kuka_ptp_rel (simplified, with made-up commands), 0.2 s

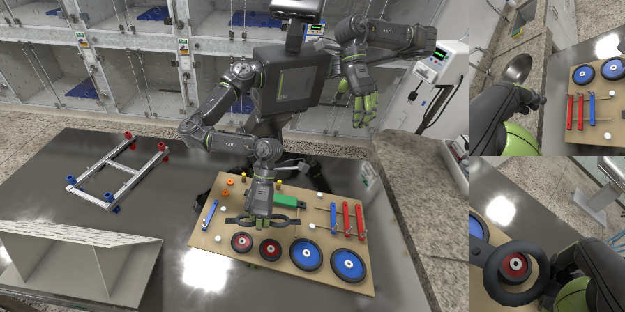R joints 66 50 -58 98 42 -91 65, 567 -309 90, -1 0 -100, 89 -46 -1, 0, tips 15 40 122, 23 55 124, 6 53 123, -10 41 57, -22 41 51. L joints 122 15 -81 99 87 -98 83, 426 -19 336, 0 0 -100, -100 0 0, 96, tips 15 12 123, 21 -106 124, 4 -106 125, -13 -107 122, -28 -104 102. Torso joints 439. Base. Camera 912 -500 725, -70 20 -69, 27 96 1

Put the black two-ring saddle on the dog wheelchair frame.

R: PTP_REL {A1 2.47, A2 0.37, A3 1.72, A4 -8.73, A5 2.72, A6 4.83, A7 -9.87}
R: SET_index({index_x 0.1, index_y -0.9, index_z -0.8})
L: PTP_REL {A1 0.01, A2 0.09, A3 0.03, A4 0.10, A5 0.02, A6 -0.01, A7 0.02}
